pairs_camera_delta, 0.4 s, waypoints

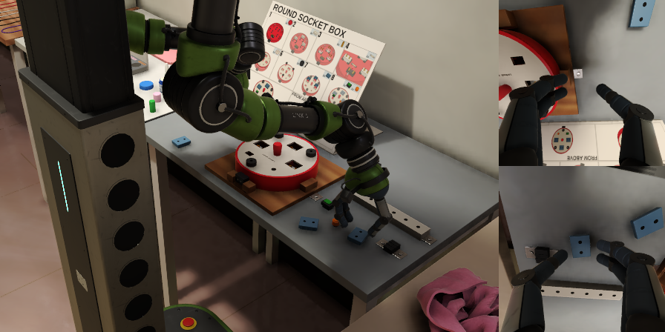R 233 123 1270, -3 83 56, -80 -35 48, 42, tips 0 -30 146, 12 29 147, -12 29 147. L -37 -124 1544, 0 85 53, -50 -46 73, 43, tips 0 31 145, 12 -29 147, -12 -29 147. Base. Camera 836, 1 -84 -55

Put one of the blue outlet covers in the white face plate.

R: position x=+0 y=+0 z=+0 grip=+1 thumb thumb_x=+0 thumb_y=+0 thumb_z=+0 index index_x=+0 index_y=+0 index_z=+0 middle middle_x=+0 middle_y=+0 middle_z=+0 | L: position x=-135 y=+23 z=+41 rotation rx=-0.2 ry=-5.0 rz=-3.6 grip=-1 thumb thumb_x=+0 thumb_y=+0 thumb_z=+0 index index_x=+0 index_y=+0 index_z=+0 middle middle_x=+0 middle_y=+0 middle_z=+0
